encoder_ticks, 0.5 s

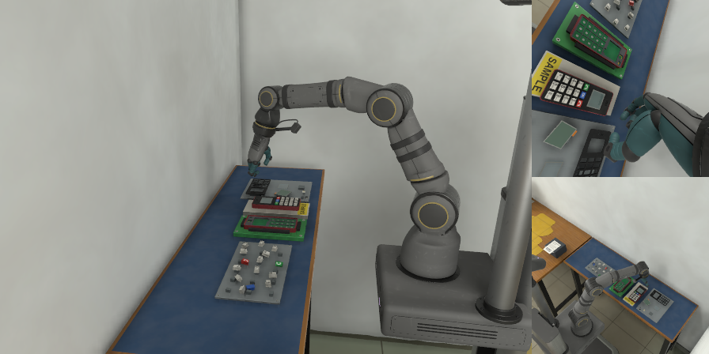R joints 15 21 -8 78 8 66 -88, 508 -179 107, -3 -56 -82, 51 70 -50, 15, tips 14 20 91, 14 59 91, 5 36 63. Torso joints 400. Base. Camera 277 1026 538, 17 -92 -35, -98 -18 0
2214,2292,1959,2930,2139,2794,1047,15,14,20,91,14,59,91,5,36,63,400,0,0,2048

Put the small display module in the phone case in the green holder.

2352,2372,1971,2796,2274,3005,921,32,12,9,92,13,70,91,5,37,62,400,0,0,2048
